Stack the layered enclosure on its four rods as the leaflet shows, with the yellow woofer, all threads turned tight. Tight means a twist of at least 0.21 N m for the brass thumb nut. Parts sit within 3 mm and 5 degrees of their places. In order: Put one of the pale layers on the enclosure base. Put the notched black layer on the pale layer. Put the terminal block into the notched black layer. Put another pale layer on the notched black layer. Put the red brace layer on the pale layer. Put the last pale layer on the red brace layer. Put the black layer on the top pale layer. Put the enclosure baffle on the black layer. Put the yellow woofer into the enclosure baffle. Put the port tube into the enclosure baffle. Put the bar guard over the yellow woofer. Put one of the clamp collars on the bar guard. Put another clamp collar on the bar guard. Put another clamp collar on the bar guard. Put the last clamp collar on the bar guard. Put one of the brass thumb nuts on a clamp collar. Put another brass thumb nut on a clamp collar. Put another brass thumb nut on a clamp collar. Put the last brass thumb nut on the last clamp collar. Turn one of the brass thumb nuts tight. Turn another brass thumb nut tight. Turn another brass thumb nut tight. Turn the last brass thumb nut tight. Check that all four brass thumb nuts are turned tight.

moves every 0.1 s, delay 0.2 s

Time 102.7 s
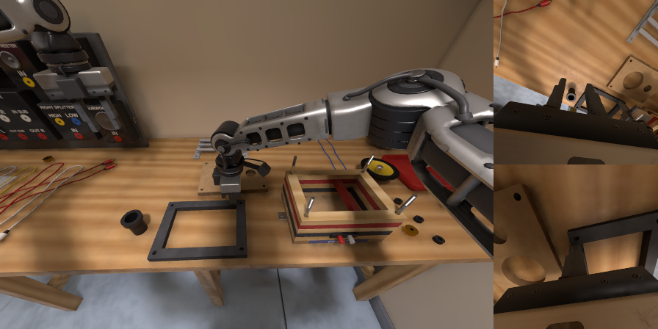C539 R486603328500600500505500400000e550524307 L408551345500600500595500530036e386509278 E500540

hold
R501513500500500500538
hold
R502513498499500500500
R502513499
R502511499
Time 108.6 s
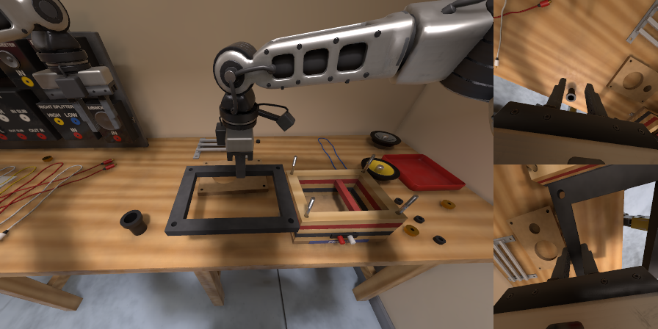C539 R497563324499600506503507400022e567501297 L408551345500600500595500530036e387509277 E500540

R550474506502501500500e540492479
R555484506503500500500e543500478
R559494507503500500500e545508477
R559499507503500500500e543512477
R553503506502500500500e536513478
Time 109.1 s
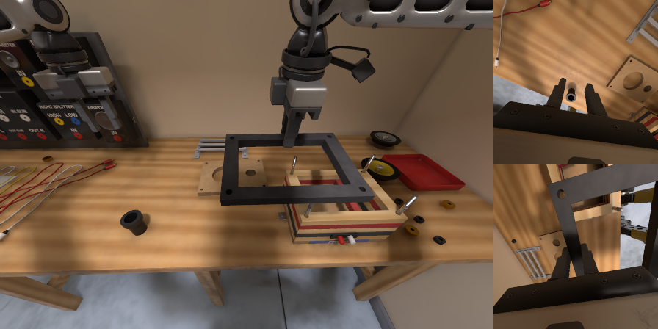C539 R524548327500599512503512401022e590499286 L408551345500600500595500530036e387509277 E500540

R543506505502500499500
R528508504
R515509502
R506508500500501500500
R501507500
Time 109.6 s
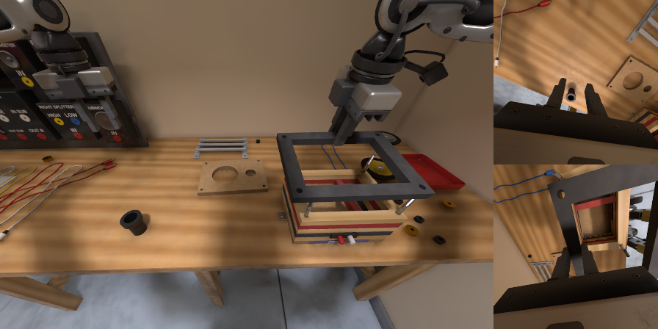C539 R547551330500599516503516401022e604505277 L408551345500600500595500530036e386509277 E500540

R499505500
hold
R500501500
hold
hold
